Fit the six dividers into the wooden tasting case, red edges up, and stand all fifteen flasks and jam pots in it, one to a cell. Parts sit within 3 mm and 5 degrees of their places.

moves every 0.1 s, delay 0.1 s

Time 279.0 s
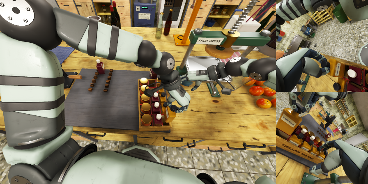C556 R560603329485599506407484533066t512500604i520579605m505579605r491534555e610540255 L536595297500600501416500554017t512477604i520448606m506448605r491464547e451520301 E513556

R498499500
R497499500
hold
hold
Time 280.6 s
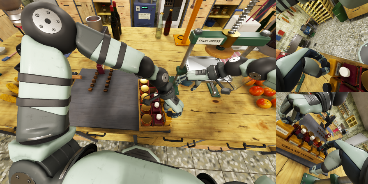C556 R559603329485599506407484533066t512500604i520579605m505579605r491534555e610540255 L536614297501600501415500553017t512477604i520448606m506448605r491464547e456527306 E513556

L499517499t502488497i499507498m499504499
L499512499t501496499i500503499m500501499
R498499499 L499507499t500501500i500499500m500499500
L499502499
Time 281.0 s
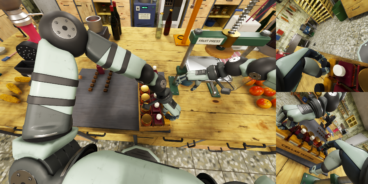C556 R559603329485599506407484533066t512500604i520579605m505579605r491534555e610540255 L536619297501600501416500553019t512478605i520447606m506447605r491464547e458530308 E513556

Lt500501500i499499500m500499500
Lt500501500m500499500
Lt500503500i500497500m500497500
Lt500506500i500492499m500492500r500501502
Li500491499m500492500r500501504
L497500500t500503500i500494500r500500505
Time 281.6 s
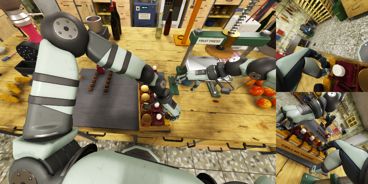C556 R559603329485599506407484533066t512500604i520579605m505579605r491534555e610540255 L536619297501600501415500553029t512483605i520441606m506441605r491464547e458530308 E513556

L496500500t501500500i500498500r501501505
Lr501501504
Li500501500r500501503
Lr500501502
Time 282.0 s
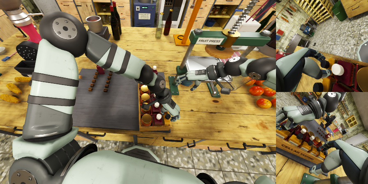C556 R559603329485599506407484533066t512500604i520579605m505579605r491534555e610540255 L535619297501600501415500553034t513484605i519437605m506438605r492466554e458530308 E513556

hold
R498500499500501500500 L499497499r500500501
R497500500500504500500 L498489499
R494501501499508499500 L497484500
R491502503499512498500 L494484503500498500500
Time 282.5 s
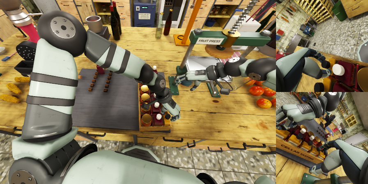C556 R559604329485599506409484537066t512500604i520579605m505579605r491534555e610540255 L535616297501600501415500553034t513484605i519438606m506438605r492466555e456528306 E513556

R488503508498516498500 L488487509500495500500t500501500i500499500m500499500
R486504514498518498500e494501511 L479491518500491500500
R483505519498518498500 L470494527500487500500
R481505524497518498500 L464496533500484500500t500501500
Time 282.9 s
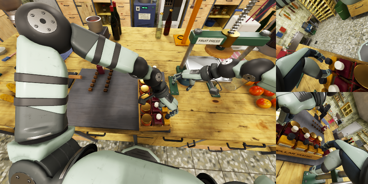C556 R554605334490599506420488558066t512500604i520579605m505579605r491534555e607539259 L528611303501600501410500544035t513484605i520437606m506437605r492466555e446525306 E513556

R480504529498518497500 L462497536500483500500e461503498
R479505534498519497500 L461497536500482500500
R478506539498519498500 L461497535500482500500
R477506543498518498500 L462497535500482500500
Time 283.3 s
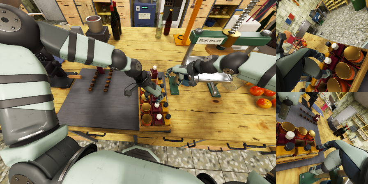C556 R546608348495600504439494579066t512500604i520579605m505579605r491534555e596537272 L512610319501600501402501519036t513485605i520437606m506437605r492466555e429526303 E513556

R476506546498517498500 L462498536500482500500
R476507548498516498500 L462499536500482500500
R477508547499515498500 L462499535500483501500
R479508545499514498500 L463499535500483501500
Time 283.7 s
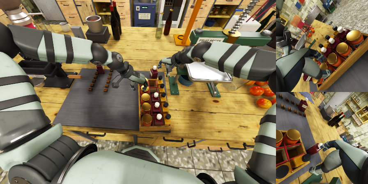C556 R536611369498600501461498592066t512500604i520579605m505579605r491534555e574542288 L496609335501600501400501492036t513485605i520437606m506437605r492466555e417528299 E513556

R483509538499511498500 L463499535500482500500
R488509526500507499500 L463498535501482500500e484509497
R494507514501504500500 L464498535501482501500e487509499
R500503504501502500500 L465499535500482501500
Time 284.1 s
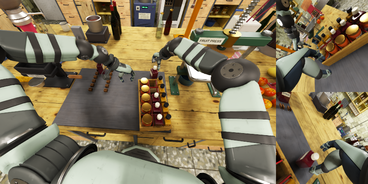C556 R530615384500600500475500597066t512500604i520579605m505579605r491534555e557551295 L479609351501600501406502465036t513485605i520437606m506437605r492466555e410532296 E513556

R502500499 L465499534500482501500
R502499498 L463499534500483500500
L463499535501483500500
L462501536500482501500
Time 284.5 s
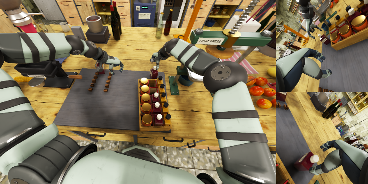C556 R529616385500600500476500597066t512500604i520579605m505579605r491534555e556552295 L462609367501600500419501442036t513485605i520437606m506437605r492466555e407535297 E513556

L463500536500482501500
L464500535501482500500
L464500534501482500500
L464500534500482500500
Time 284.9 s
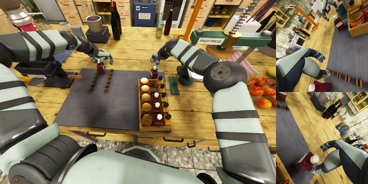C556 R530616385501600500476500597066t512500604i520579605m505579605r491534555e557552295 L444610385501600501441501420036t513485605i520437606m506437605r492466555e409538301 E513556

L464501534500483501500
L466502533500484501500
L471502529501485500500
L479503520501489500500
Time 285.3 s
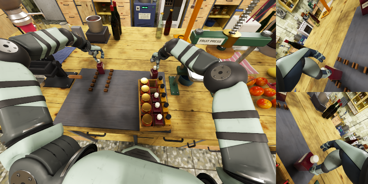C556 R530616385501600500476500597066t512500604i520579605m505579605r491534555e557552295 L430610398501600500460500408036t513485605i520437606m506437605r492466555e415545308 E513556

L488502510501494500500
L495500503501497501500
hold
L501499498500500500500
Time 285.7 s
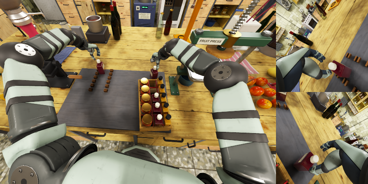C556 R530616385501600500476500597066t512500604i520579605m505579605r491534555e557552295 L425611403501600501468501405036t513485605i520437606m506437605r492466555e416547309 E513556

hold
hold
hold
hold
R502499497 L502498497
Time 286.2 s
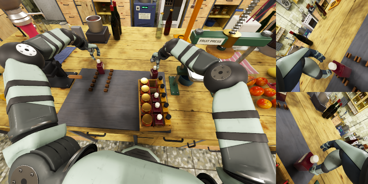C556 R530616385501600500476500597066t512500604i520579605m505579605r491534555e557552295 L425612403501600501468501405036t513485605i520437606m506437605r492466555e416547310 E513556

R503499496 L503498497
hold
L501498498
hold
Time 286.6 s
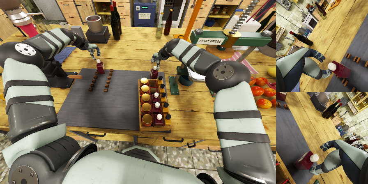C556 R530616384501600500476500597066t512500604i520579605m505579605r491534555e558551295 L426611403501600501468501405036t513485605i520437606m506437605r492466555e416547309 E513556

hold
R501505498 L501499498
R501511498
R501519498
R501524498500501500500
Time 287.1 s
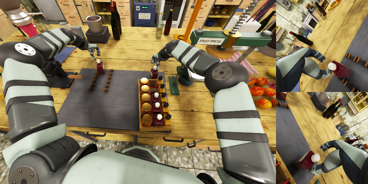C556 R530620385501600500476500597066t512500604i520579605m505579605r491534555e558554295 L426611403501600501468501405036t513485605i520437606m506437605r492466555e416547309 E513556

R501524498
R501521498500500500500t500502500i500499500m500498500
R501514498t500505500i500495500m500495500
R501507498
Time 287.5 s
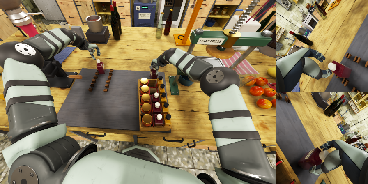C556 R530629384501600500476500597065t513501604i520578605m505578605r491534555e558559296 L426611403501600501468501405036t513485605i520437606m506437605r492466555e416547309 E513556

R501503498t500505500i500496500m500495500
Rt500505500i500495500m500495500
Rt500505500m500495500
Rt500504500i500495500m500495500
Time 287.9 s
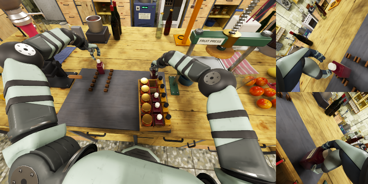C556 R530631385501600500476500597053t513506604i520572605m505572605r491534555e557560297 L426611403501600501468501405036t513485605i520437606m506437605r492466555e416547309 E513556

Rt500502500i500499500m500499500
Rt500508500i500497500m500497500r500500499
Rt501514499i499495500m500495499r500500497
Rt501516499i499494500m500493499
Ri499492500m500492499
Rr500500498
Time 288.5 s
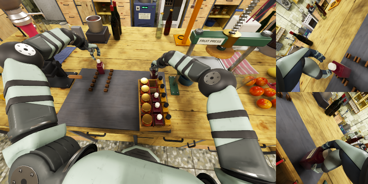C556 R530631385501600500476500597050t513508605i520571606m505571605r491534552e557560297 L426611403501600501468501405036t513485605i520437606m506437605r492466555e416547309 E513556

R501497498i500492499r500500498
R501491498t500516498r500500498
R501482498r500501498
R500467497
R500455496r500501498e498482496
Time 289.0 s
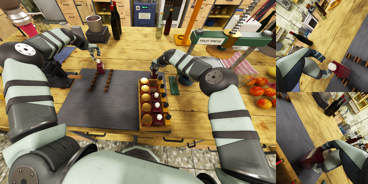C556 R530626384501600500476500597050t513508605i520570605m505571606r491534550e558555295 L426611402501600501468501405036t513485605i520437606m506437605r492466555e416547309 E513556

R499449492500501500500
R499449486500503500500
R497452477500505500500r500501499
R496458469500507500500
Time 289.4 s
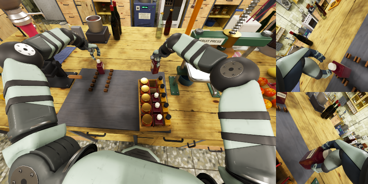C556 R529605381501600500480500598050t512508604i520571605m505571606r491535548e560541290 L426611402501600501468501405036t513485605i520437606m506437605r492466555e416547309 E513556

R494469460500510500500
R493480455500511500500
R494493460500509500500
R495505470500507500500
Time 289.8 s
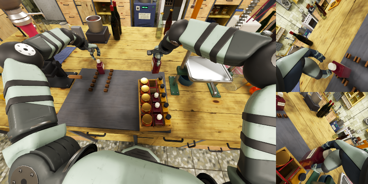C556 R526593364501600501494499600050t512508604i520570605m505571606r491536547e565529282 L426611403501600501468501405036t513485605i520437606m506437605r492466555e416547310 E513556

R497517483499504500500
R500523494
R501523499
R501518498t502515499m500492498r500501499e502513508
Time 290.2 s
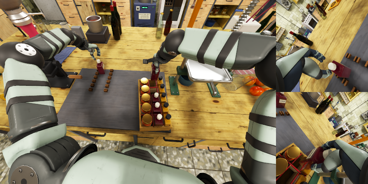C556 R525601358501600500499500600050t512508604i520570605m505571606r491536547e566531284 L426611403501600501468501405036t513485605i520437606m506437605r492466555e416547310 E513556

R501509498
R501502498
hold
hold
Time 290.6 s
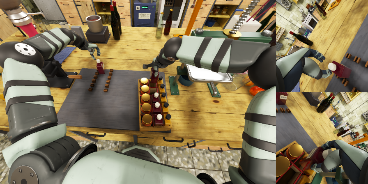C556 R525605358501600500499500600050t513507605i520570605m505570605r491537547e567533285 L426611403501600501468501405036t513485605i520437606m506437605r492466555e416547309 E513556

hold
hold
R501498499
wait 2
R501501499 L501504497
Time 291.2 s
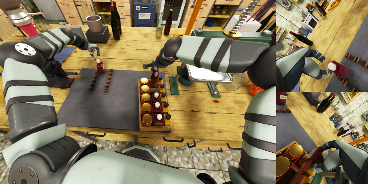C556 R525605358501600500499500600050t513507605i520570605m505570605r491537547e567533285 L426611403501600501468501405036t513485605i520437606m506437605r492466555e416547309 E513556

R501504499 L501510497
R501507499 L501512498
R500509498t500516498i499493500 L501511498
R500511498501499499500 L501511498
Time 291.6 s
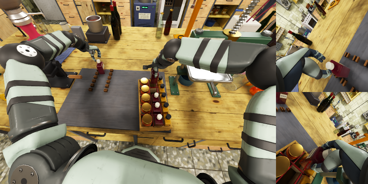C556 R525608359501600500499500600050t513507605i520570605m505570605r491537547e567535286 L426616402501600501468501405036t513485605i520437606m506437605r492466555e416549310 E513556

R501513498 L501509498t500498500i500502500m500502500
R501516498 L501506498t500495500i500506500m500506500
R501520498 Lt500495500
R500523499 L501500498t500495500i500506500m500506500
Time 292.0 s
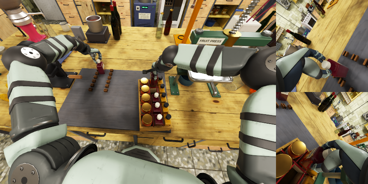C556 R525615358502600500498500600050t513508604i520571605m505571605r491537547e567538288 L426620402501600500468501405030t513482605i520440606m506440606r492466555e416551311 E513556

R501524499 L500499498t500495500i500506500m500506500
R501521499 Lt500496500i500506500m500506500
R501517498t500512499i500494500m500494499 Lt500495500i500506500m500506500
R501512498t500504500i500498500m500498500 Lt500501500i500501500m500506500
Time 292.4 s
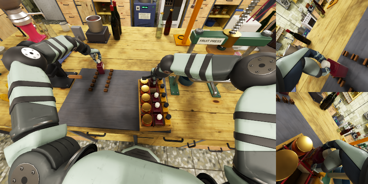C556 R525626359502600500498500600050t513508604i520571605m505571605r491537547e566543290 L426620402501600501468501405020t513478605i520446606m506447606r492466555e415551310 E513556

R501506498t500499500i500501500m500501500 Lt500495499i500504499m500503499
R500502498 Lt501488497i499506498m499504497r500500498
R500500498t500499500i500501500m500501500 Lt501485496i499507498m499504497
Ri500501500m500501500 Lt501489497i499505498m499504498r500500497
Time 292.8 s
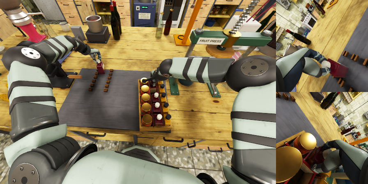C556 R525629359502600501498499600053t513506604i520572605m505572605r491537547e566545291 L426620402501600501468501405018t513478605i520447606m505448605r492466554e415551310 E513556

Rt500497500i500503500m500503500 Li499506498m500504498
Rt500494500i500506500m500506500r500499502 Lr500500498
Rt500495500i500505500m500505500r500499504 Lt501490497r500500498
Rt500497500m500503500r500499505 Lt501489497i499507498r500500498
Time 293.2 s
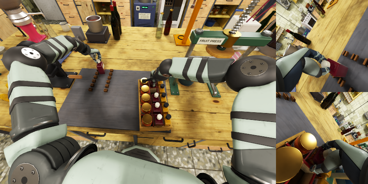C556 R525629359502600500498500600064t513501605i520578605m506578605r491536549e566545291 L426620402501600501468501405018t513477604i520447606m505448605r492466551e415551311 E513556

R501494499r500499504 L501494498m500505498r500500498
R501486499r500499504 L501486498r500500498
R501475498r500499504 L501477498t501488497i499508498r500499498
R501465498r500499503e501485493 L502472497t501486496i499508497m500506497r500499498
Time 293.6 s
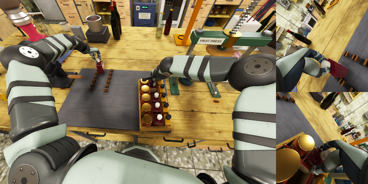C556 R525621358502600500498500600065t513500605i520578605m506578605r491534554e567541289 L426614402501600501468501405017t513477604i520447606m505448605r492465549e416548309 E513556

R503466496t500497500i500503500m500503500e503486492 L507472494
R506474493e505488492 L515477490r500499499
R514482485t500498500e514489490 L525482484m499506498r500499499
R524486474 L535482478e498483490
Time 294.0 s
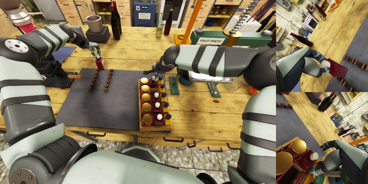C556 R528612356502600500498500600070t513498605i520581606m506581605r491534555e571535285 L432606399501600501468501405017t513477604i521447605m506448605r492464547e416541306 E513556

R533489465 L542480474
R537490460 L544480472500501500500
R538491459 L545481472
R538492459 L544483472
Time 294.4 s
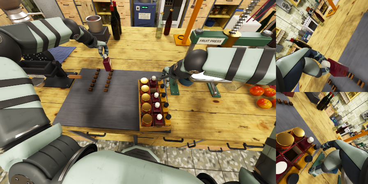C556 R543607340502600501498499600070t513498605i520581606m506581605r491534555e587529273 L450599388501600501467501406017t512477604i520447605m505448605r492464547e416532301 E513556

R538492459 L543484473
R538493459499500501500e541505460 L544485473
R537494460e539511458 L544485472500501500500
R537494461e535513455 L544485472
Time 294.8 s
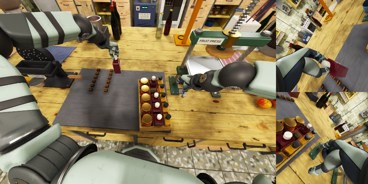C556 R559605322501600500498500600070t513498605i520581606m506581605r491534555e605531254 L469593376501600501466501406017t512477604i520447605m505448605r492464547e421525298 E513556

R530495467e527514461 L544485472
R521496476 L544486472
R511498486 L543487473
R504499495 L543488474
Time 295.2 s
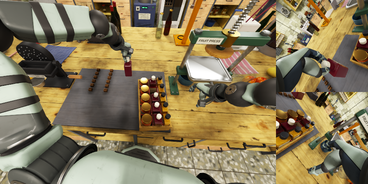C556 R568603312500600500497500600070t513498605i520581606m506581605r491534555e613536241 L488587365501600501466501406017t512477604i520447605m505448605r492464547e431518296 E513556

L543489473499501500500
L543489472e530492497
L543491472
L543493472
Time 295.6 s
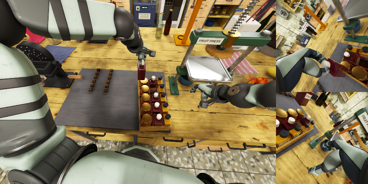C556 R569603311500600500497500600070t513498605i520581606m506581605r491534555e614536240 L508583353500600500465500406017t512477604i520447605m505448605r492464547e444514293 E513556

L540496474
L533502478501501500500
L522511485
L509520493
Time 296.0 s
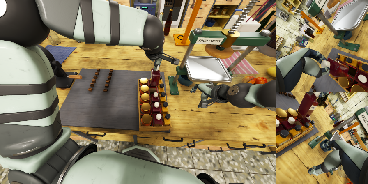C556 R568604312500600500497500600070t513498605i520581606m506581605r491534555e613536241 L523585344500600501465501406017t512477604i520447605m505448605r492464547e455513292 E513556

L500523499t503486496i498509498
L498521500
L498514499
L499506498
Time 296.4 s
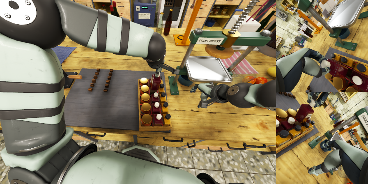C556 R568604312500600500497500600070t513498605i520581606m506581605r491534555e614536240 L524594344500600501465501406017t514477604i520447606m505448605r492464547e458516295 E513556

hold
hold
L498498499
hold
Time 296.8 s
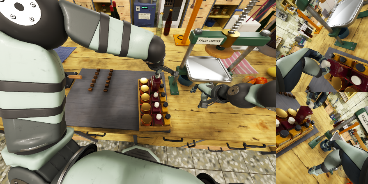C556 R568603312500600500497500600070t513498605i520581606m506581605r491534555e613536240 L524595344500600501465501406017t514477604i520447606m505448605r492464547e458516295 E513556

R498499499
R497499499 L497498500t500486496
L496498500
hold
